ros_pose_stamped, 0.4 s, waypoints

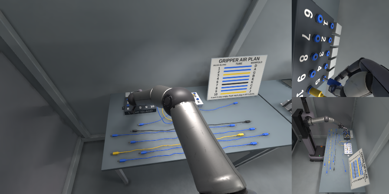R 673 -67 109, 26 -65 -71, 93 37 0, 3, tips 14 28 104, 13 50 105, 6 37 55, -8 35 49. Base. Camera 132 -10 677, 69 -7 -72, -11 -99 0
pose: {position: {x: 0.6735, y: -0.0669, z: 0.1089}, orientation: {x: 0.521, y: 0.765, z: -0.213, w: 0.313}}
gripper: {position: 0.0033}
thumb: {thumb_x: 0.0141, thumb_y: 0.0277, thumb_z: 0.1044}
index: {index_x: 0.0134, index_y: 0.0499, index_z: 0.1054}
middle: {middle_x: 0.0057, middle_y: 0.0372, middle_z: 0.0549}
ring: {ring_x: -0.0082, ring_y: 0.0348, ring_z: 0.0494}
base: {forward: 0.0000, left: 0.0000, turn_left: 0.000}

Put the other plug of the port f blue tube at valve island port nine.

pose: {position: {x: 0.6749, y: -0.0664, z: 0.1039}, orientation: {x: 0.518, y: 0.765, z: -0.215, w: 0.317}}
gripper: {position: 0.0003}
thumb: {thumb_x: 0.0144, thumb_y: 0.0338, thumb_z: 0.1034}
index: {index_x: 0.0142, index_y: 0.0443, index_z: 0.1037}
middle: {middle_x: 0.0056, middle_y: 0.0373, middle_z: 0.0542}
ring: {ring_x: -0.0082, ring_y: 0.0348, ring_z: 0.0495}
